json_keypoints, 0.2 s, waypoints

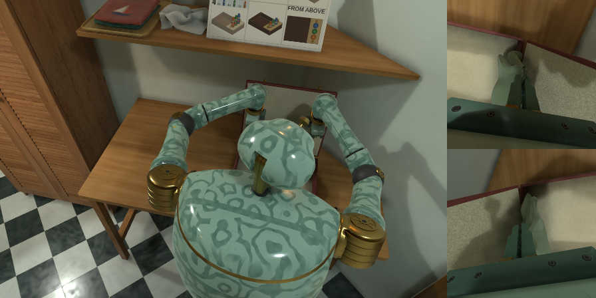R 610 -123 264, 27 3 -96, -95 -15 -27, 4. L 587 121 263, 25 2 -97, 96 7 25, 4. Base. Camera -363 -33 1184, 64 19 -75, 30 -95 1
{"right": {"points": [577.5, -126.4, 379.4, 620.7, -121.5, 266.9, 598.3, -125.1, 260.6]}, "left": {"points": [556.1, 118.2, 378.6, 598.0, 122.0, 265.6, 575.1, 120.3, 259.5]}, "base": [0.0, 0.0, 0.000]}

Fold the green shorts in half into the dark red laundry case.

{"right": {"points": [563.6, -127.8, 367.6, 605.0, -123.2, 254.6, 586.0, -126.3, 249.3]}, "left": {"points": [542.8, 117.0, 366.6, 582.7, 120.9, 253.1, 563.4, 119.3, 248.0]}, "base": [0.1, -0.2, 0.000]}
